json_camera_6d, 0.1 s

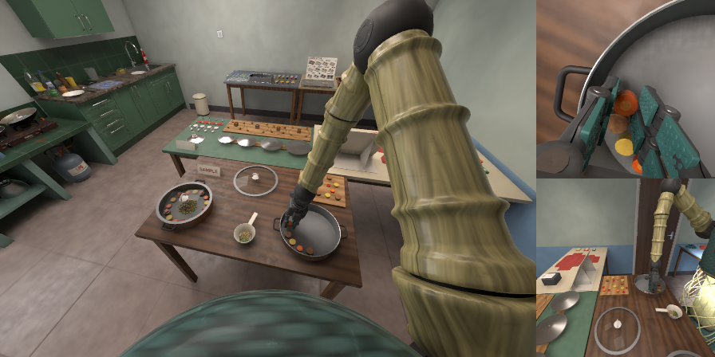R 106 209 855, -16 69 71, 98 20 3, 25. Camera 802, 0 -72 -69
{"arm": {"position": [0.106, 0.209, 0.855], "rotation": [0.122, -0.699, 0.704, 0.979, 0.201, 0.029], "gripper": 0.025}}

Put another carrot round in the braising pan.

{"arm": {"position": [0.100, 0.228, 0.872], "rotation": [0.122, -0.698, 0.706, 0.979, 0.202, 0.031], "gripper": 0.023}}
